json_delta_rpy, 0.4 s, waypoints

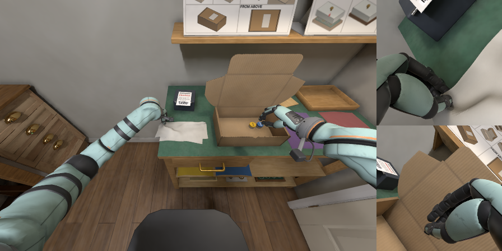R 437 -265 202, 47 17 -87, 81 31 50, 2, tips 13 32 105, 18 47 105, 3 47 105. L 582 125 16, -7 0 -100, -100 6 7, 0, tips 14 -36 103, 18 -48 105, 3 -49 105. Base. Head 0 43. Camera 154 -1 536, 62 0 -79, 0 -100 0

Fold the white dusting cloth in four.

{"right": {"position": {"x": 0.8, "y": -0.3, "z": -0.6}, "rotation": {"roll": -0.3, "pitch": -0.6, "yaw": 0.4}, "grip": 0.01, "thumb": {"thumb_x": 0.0, "thumb_y": -0.2, "thumb_z": 0.1}, "index": {"index_x": -0.2, "index_y": 0.3, "index_z": 0.8}, "middle": {"middle_x": 0.0, "middle_y": 0.1, "middle_z": 0.0}}, "left": {"position": {"x": 8.2, "y": 17.5, "z": 0.1}, "rotation": {"roll": 0.5, "pitch": 3.5, "yaw": 0.9}, "thumb": {"thumb_x": 0.0, "thumb_y": -8.4, "thumb_z": -3.5}, "index": {"index_x": -1.0, "index_y": 10.0, "index_z": -4.0}, "middle": {"middle_x": 1.0, "middle_y": 4.0, "middle_z": -2.0}}, "base": {"forward": -0.2, "left": 0.7, "turn_left": 0.0}, "head": {"pan": -0.1, "tilt": 0.0}}
